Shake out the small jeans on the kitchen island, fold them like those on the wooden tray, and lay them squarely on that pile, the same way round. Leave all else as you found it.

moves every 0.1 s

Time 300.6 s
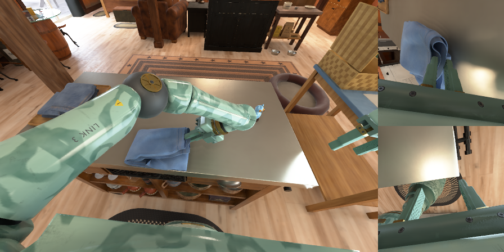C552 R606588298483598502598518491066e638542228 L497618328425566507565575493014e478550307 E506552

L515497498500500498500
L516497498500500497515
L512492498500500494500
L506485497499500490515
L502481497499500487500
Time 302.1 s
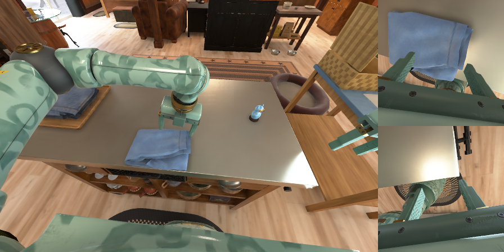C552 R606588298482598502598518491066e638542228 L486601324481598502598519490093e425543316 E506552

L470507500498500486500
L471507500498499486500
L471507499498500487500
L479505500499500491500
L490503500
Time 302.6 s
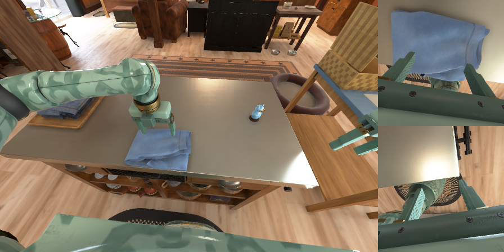C552 R606587298482598502598518491066e638542228 L472603324503600500599497490093e400553305 E506552

hold
hold
L501513499
L500525498
L500532498
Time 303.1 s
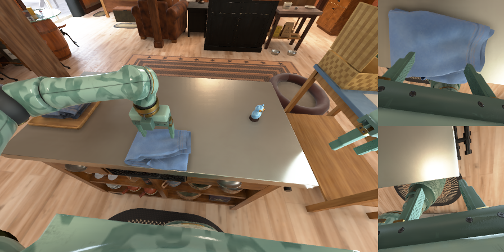C552 R606587298483598502598518491066e638542228 L471608323505600500599495490093e399556305 E506552

L500529499500500501500
L500523499
L500516499e501509498
L500512500e500509497
L500511500e500506498
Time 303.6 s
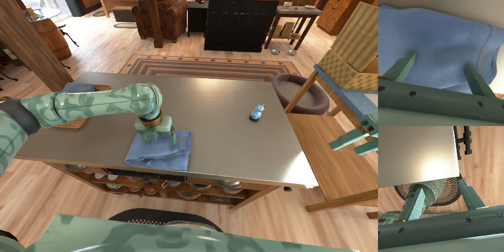C552 R606588298483598502598518491066e638542228 L471619323503600499599497490093e400564303 E506552

L500511500
L500511500
L500508499
hold
hold
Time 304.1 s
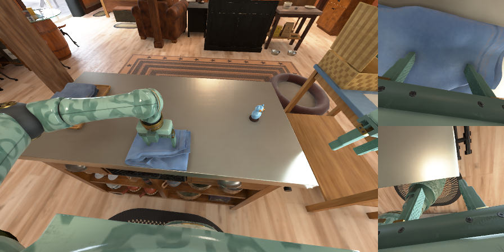C552 R606588298483598502598518491066e638542228 L471623323503600500599497490093e401566303 E506552

hold
hold
L499502502500503500500
L499503503500506500500
L499503504500508500500
L499502505500509500500
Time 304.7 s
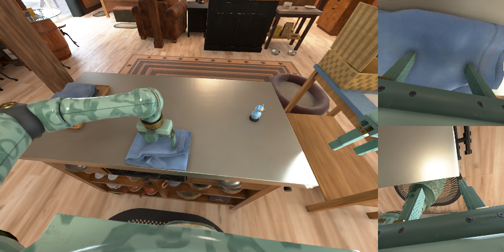C552 R606588298483598502598518491066e638542228 L471623324503600499598497482093e401566303 E506552

L499501505500510500500
L498502505500511500500
L498502505500512499500
L498502505501512499500
L499502505501511500500
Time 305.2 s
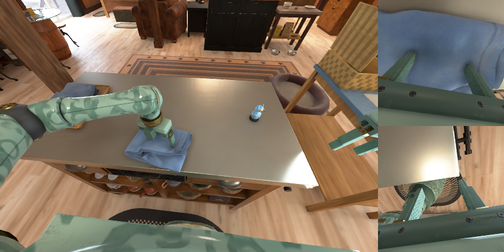C552 R606588298483598502598518491066e638542228 L470623327504600499593496463093e401567302 E506552

L499502505500511500500
L499502505500511500500
L498502505500510500500
L498502503500507500500
L499502501
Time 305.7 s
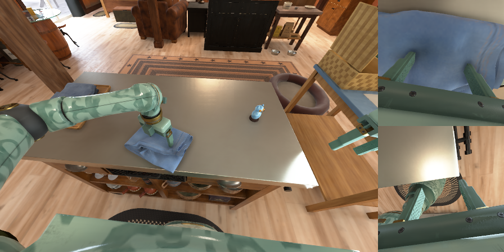C552 R606588298483598502598518491066e638542228 L470623329503600498586496449093e401567303 E506552

hold
hold
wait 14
L499502502500505500500
L499502505500510500500
L498502506500512500500
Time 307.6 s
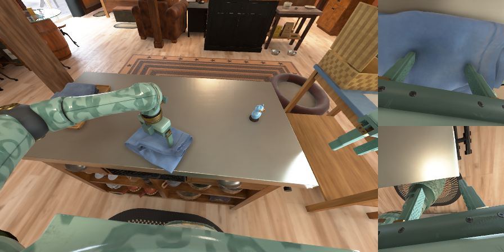C552 R606588298483598502598518491066e638542228 L469623329503600498584496445093e402567303 E506552

L498502505500512500500
L498502505501512500500
L498502506501512500500
L498502506500512500500
L498501505500513500500
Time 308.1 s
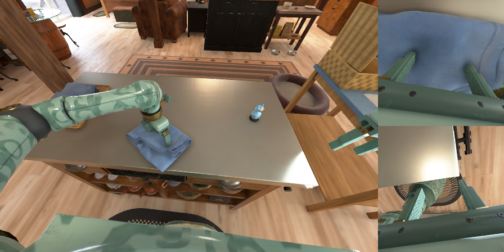C552 R606588298483598502598518491066e638542228 L469623333503600497569496427093e402568303 E506552

L498501504500513500500
L498502502500513500500
L498502500500513500500
L497502500500514500500
L497502500500514500500
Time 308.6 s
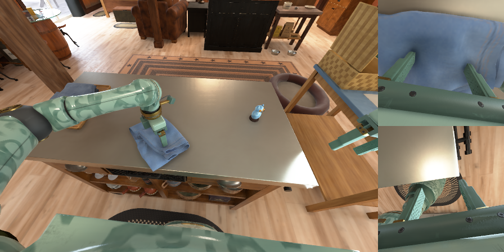C552 R606588298483598502598518491066e638542228 L468623333502600497552496415093e402568303 E506552

L497502500500513500500
L497502500501513500500
L497502500501513500500
L498502500500514500500
L498502500500514500500
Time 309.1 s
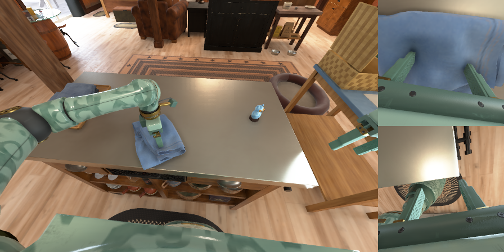C552 R606588298483598502598518491066e638542228 L466623334501600497529497404093e402569302 E506552

L497502497500513500500e499502498
L497501495500513500500
L497501493500513500500
L497502493500513500500
L497502493500513500500
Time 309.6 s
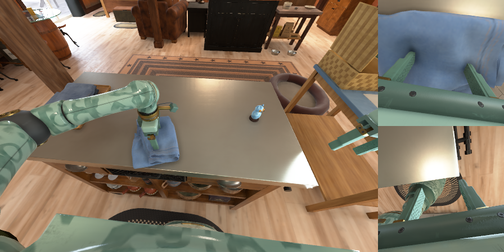C552 R606588298483598502598518491066e638542228 L465623332501600497508497400093e401571301 E506552

L497502492500512500500
L496502488500508500500
L496502484500504500500
L497502482499502501500
L497502481499502501500
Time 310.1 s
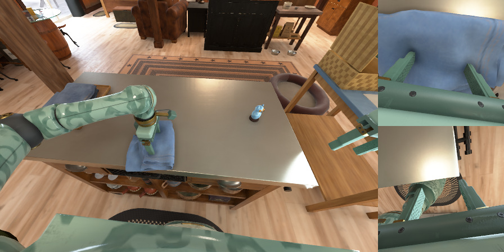C552 R606588298483598502598518491066e638542228 L464623326500600497494497400093e398571299 E506552

L497502481
L497502481500502500500
L497502481
L497502482499502500500
L498502488499501500500
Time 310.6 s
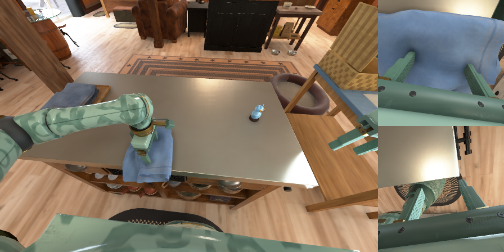C552 R606588298483598502598518491066e638542228 L463623316500600497491497400093e394571296 E506552

hold
L499502499
hold
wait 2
L499497500
L499492500
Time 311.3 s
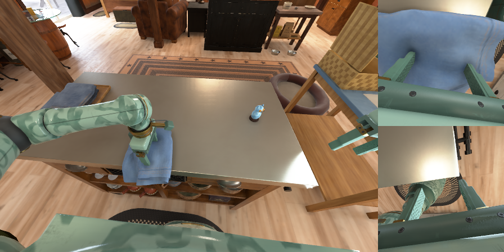C552 R606588298483598502598518491066e638542228 L462622315500600497491497401093e394570296 E506552

L499490500
L500488499501500500500
L500481499504500500500
L501474500507500499500e496485503
L501470500509500499500
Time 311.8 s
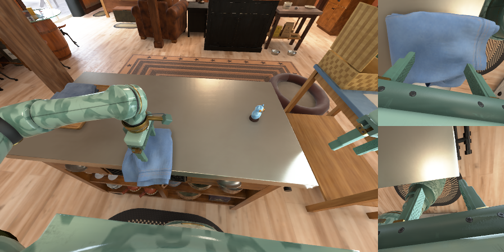C552 R606588298483598502598518491066e638542228 L463611315501600504491504401093e393565297 E506552

L501472499509500499500
L500483499
hold
L500501500500500500500
hold
B499500500
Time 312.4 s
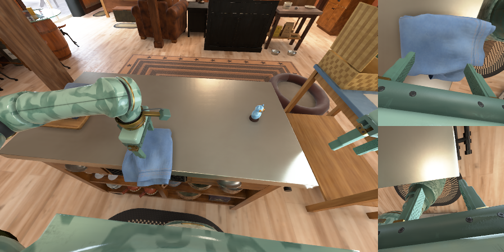C552 R606588298483598502598518491066e638542228 L463605315501599510491510401093e392560298 E506552

B493500500
B480500500
B466500500
B453500500
B445500501
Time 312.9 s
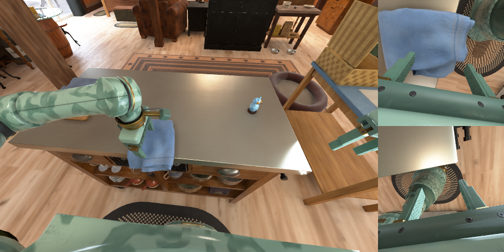C552 R606588298483598501598518491066e638542228 L463605315501599510491510401093e392560298 E506552

B439500501
B436500501
B438500500
B443500500
B452500500
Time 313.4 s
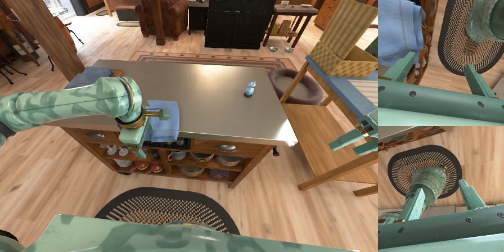C552 R606588298483598502598518491066e639542231 L463605315501599511491511401093e392560302 E506552

B465500500
B479500500
L500502503
hold
hold
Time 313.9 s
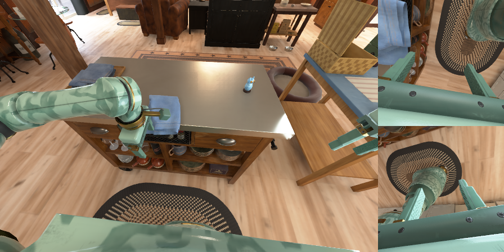C552 R606588298483598502598518491066e638542227 L463605315501599510491510401093e392560298 E506552

hold
hold
L500505502506500499503
L501510507513500499506
L501512508516500498500
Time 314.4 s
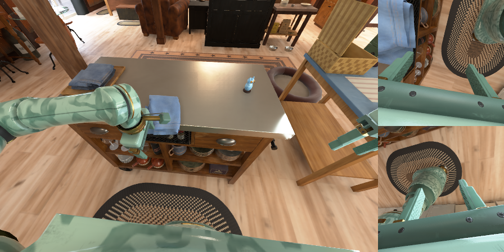C552 R606588298483598502598518491066e638542228 L463607317502598522491522403099e391562297 E506552

L502510507515500498500
L502510507515500498500
L501510507516500498505
L501510507516500498500
L501510507516500498503
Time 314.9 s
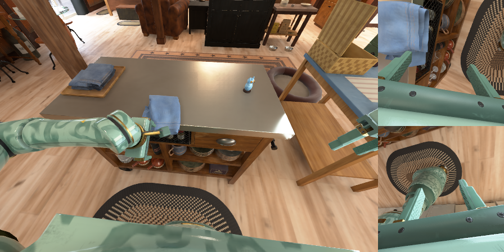C552 R606588298483598502598518491066e638542228 L464612320504589545491546411104e390570292 E506552

L501510507516500498500
L501509508516500498503
L501509507516500498500
L501509507516500498500
L501509507516500498500
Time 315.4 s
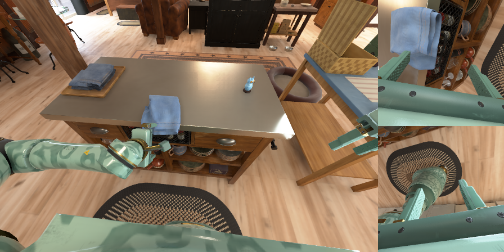C552 R606588298483598502598518491066e638542228 L464617324507570571493571430110e389579286 E506552

L502509507516500498500
L502510507517499498500
L502510507517499498500
L501509507517500498500
L501509507517500498500
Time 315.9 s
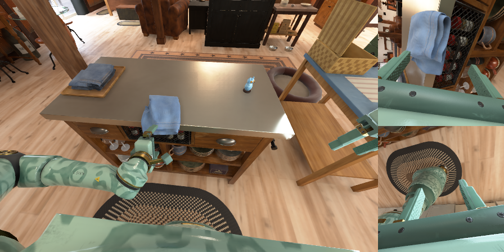C552 R606588298483598502598518491066e638542228 L465621328509546588496589454110e389585281 E506552

L501509506517500498500
L502510506517500498500
L502510505517500498500e508509499
L501509506516500498500
L501506509514500499500
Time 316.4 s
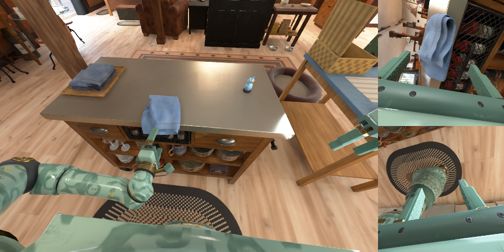C552 R606588298483598502598518491066e638542228 L466626331510518598499598482110e393591280 E506552

L501504511511500499500
L501503513509500499500
L501503512508500499500
L501502508506500499500
hold
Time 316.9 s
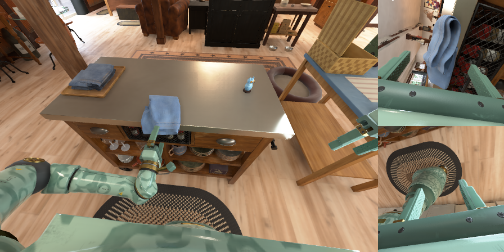C552 R606588298483598502598518491066e638542228 L467626337510503599500600497110e397594280 E506552

hold
hold
L500501507
L501500514
L501500518
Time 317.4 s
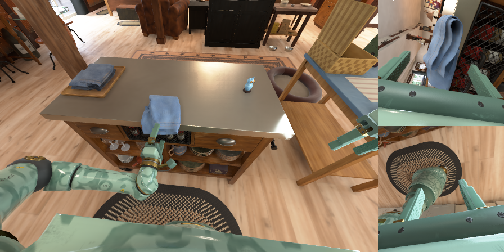C552 R606588298483598502598518491066e638542228 L467626341510503599500600497110e398593281 E506552

L501501518
L501501518e503492511
L501501518
L501500518
L501500516
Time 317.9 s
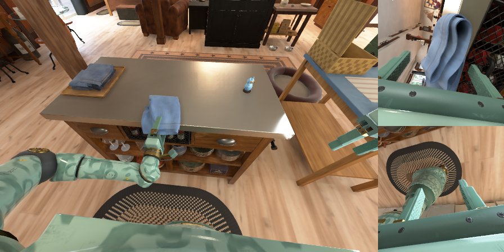C552 R606588298483598502598518491066e638542228 L467626349510503599500600497110e400591286 E506552

L501501510
L500501503
hold
L499501500500500501482
L500501500
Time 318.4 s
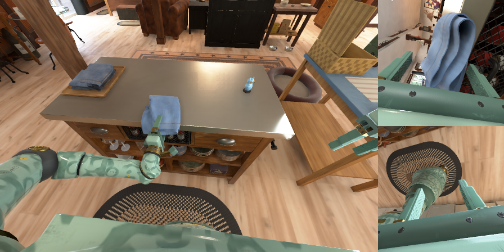C552 R606588298483598502598518491066e638542228 L467626352510503599500600497092e400590287 E506552

hold
hold
L500501500500500500481
hold
L500500500500500500482
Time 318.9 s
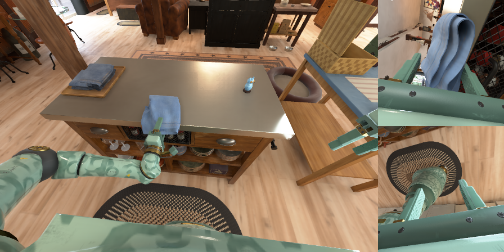C552 R606588298483598502598518491066e638542228 L467626352510503599499600497073e400590287 E506552

hold
hold
L500500499500500499482
hold
L500501500500500500497
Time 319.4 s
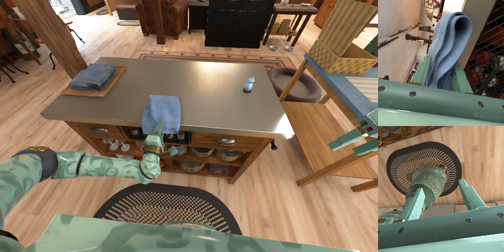C552 R606588298483598502598518491066e638542228 L467626352510504599500600496035e400590287 E506552

hold
L500501500
L500500500500500500490
L500500500500500500490
L500500500500500500493
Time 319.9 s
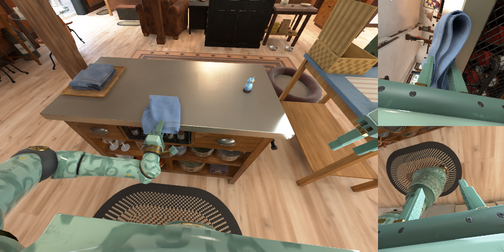C552 R606588298483598502598518491066e638542228 L467625352510504599500600496026e400590287 E506552

hold
hold
hold
L500501499500500500490
L500501499500500500490
L500501500500500500491
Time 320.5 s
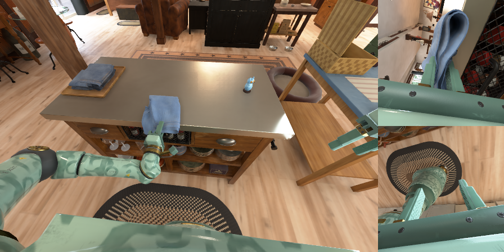C552 R606588298483598502598518491066e638542228 L467625352510504599500600496018e400590287 E506552

L500501500500500500491
L500501500500500500491
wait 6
L500493500499500500500
L500486500497500500500
L500483501496500500500
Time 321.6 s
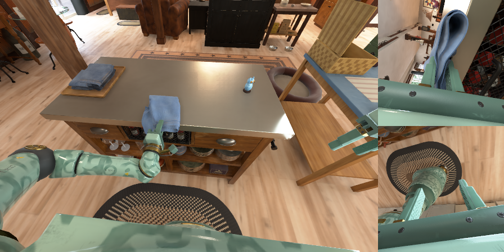C552 R606588298483598502598518491066e638542228 L468622352510506599500600494018e399588287 E506552

L499483501496500501500e491486506
L500483501496500501500
L500482501496500500500
L500478503496500500500
L500475505495500501500
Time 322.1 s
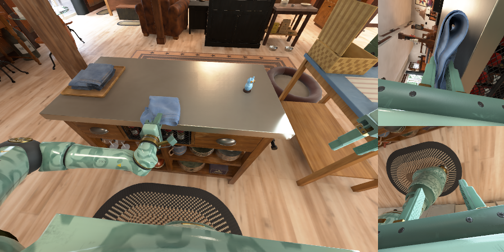C552 R606588298483598502598518491066e638542228 L467613353510512599499599488018e395582289 E506552

L501473506495500501500
L501472507495501501500e494480508
L500472507495501501500e495479509
L500472506495500501500e496480509
L501473506495500500500e498482508
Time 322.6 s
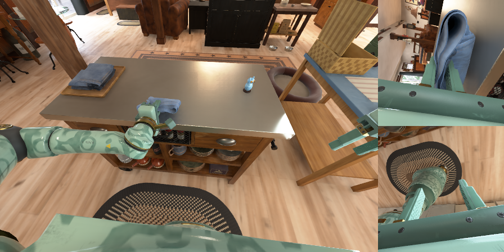C552 R606588298483598502598518491066e638542228 L468597357510523597497597478018e392574293 E506552

L501472506495500500500e498481508
L500471507496500501500
L500469509497500501500
L501468510497500500500
L501468509498500500500
